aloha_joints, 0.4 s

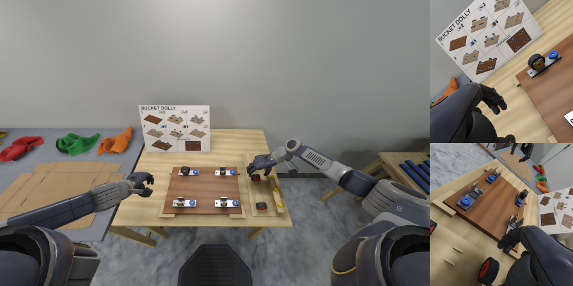R joints 53 65 -102 64 112 -62 -89, 484 -225 85, 0 1 -100, 4 100 1, 62, tips 15 8 125, 24 85 125, 7 86 125, -10 40 66, -22 39 59. L joints 87 81 -131 118 19 -39 70, 381 301 138, 0 0 -100, -100 0 0, 42, tips 15 -18 124, 24 -75 125, 6 -76 125, -10 -40 66, -21 -40 59. Torso joints 699. Base. Head 0 49. Camera 111 0 757, 66 0 -75, 0 -100 0
[1.522, 1.410, -2.279, 2.058, 0.327, -0.674, 1.225, 0.44, 0.015, -0.018, 0.124, 0.024, -0.075, 0.125, 0.006, -0.076, 0.125, -0.010, -0.040, 0.066, -0.021, -0.040, 0.059, 0.930, 1.131, -1.788, 1.115, 1.957, -1.077, -1.547, 0.65, 0.015, 0.008, 0.125, 0.024, 0.085, 0.125, 0.007, 0.086, 0.125, -0.010, 0.040, 0.066, -0.022, 0.039, 0.059, 0.699, 0.000, 0.000, 0.000, 0.002, 0.850]

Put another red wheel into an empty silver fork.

[1.522, 1.410, -2.278, 2.058, 0.327, -0.674, 1.225, 0.44, 0.015, -0.018, 0.124, 0.024, -0.075, 0.125, 0.006, -0.076, 0.125, -0.010, -0.040, 0.066, -0.021, -0.040, 0.059, 0.868, 1.070, -1.778, 0.989, 1.954, -1.076, -1.647, 0.65, 0.015, 0.008, 0.125, 0.024, 0.085, 0.125, 0.007, 0.086, 0.125, -0.010, 0.040, 0.066, -0.021, 0.039, 0.059, 0.699, 0.000, 0.000, -0.001, 0.000, 0.849]
